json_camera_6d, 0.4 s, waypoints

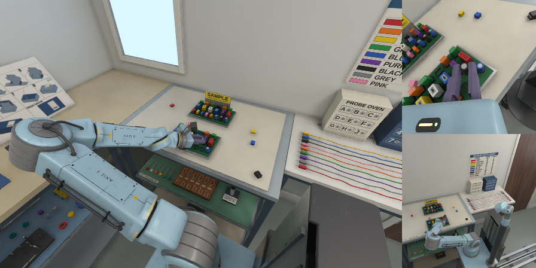R 2 28 765, 84 6 54, 37 67 -65, 14. Base. Head -63 43. Camera 626, 0 -73 -68
{"arm": {"position": [0.002, 0.028, 0.765], "rotation": [0.396, -0.743, -0.539, 0.369, 0.666, -0.648], "gripper": 0.014}, "base": [0.000, 0.000, 0.000], "head": [-1.099, 0.751]}

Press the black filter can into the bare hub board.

{"arm": {"position": [-0.001, 0.050, 0.776], "rotation": [0.313, -0.760, -0.569, 0.322, 0.649, -0.690], "gripper": 0.000}, "base": [0.000, 0.000, 0.000], "head": [-1.098, 0.750]}
